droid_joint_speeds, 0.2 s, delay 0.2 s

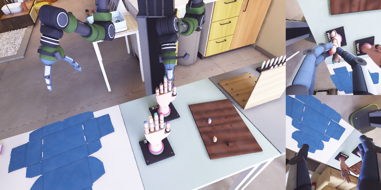R joints 3 14 115 -11 -91 -167, 565 -269 353, 0 0 -100, -94 35 0, 126, tips 0 -75 146, 12 74 147, -12 74 147. L joints -18 -14 129 -18 -83 -155, 394 155 252, -8 2 -100, 98 18 -7, 7, tips 0 14 145, 12 -10 147, -12 -9 147. Torso joints 800. Base. Camera 1031 237 792, -67 -24 -71, -24 97 -10

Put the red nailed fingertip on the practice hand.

[0.00, 0.00, -0.01, 0.00, 0.00, 0.00, 0.00, 0.000, 0.000, 0.000, 0.000, 0.000, 0.000, 0.000, 0.000, 0.000, 0.00, 0.06, 0.14, 0.00, -0.19, -0.06, 0.89, 0.000, 0.005, -0.002, 0.000, 0.000, 0.000, 0.000, -0.006, 0.000, 0.000, 0.000, 0.000, 0.00]
